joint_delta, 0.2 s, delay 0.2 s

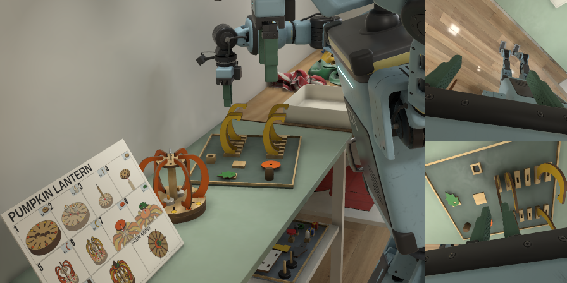R joints 79 87 -63 96 -91 92 -160, 382 -564 196, -1 0 -100, -19 -98 1, 19. L joints 6 135 45 104 -38 102 -138, 322 288 531, 0 0 -100, 0 -100 0, 110. Torso joints 485. Base. Camera 407 1362 812, 1 -93 -36, -100 0 -5

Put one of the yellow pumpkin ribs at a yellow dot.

R487504493486499479483500 B500500500
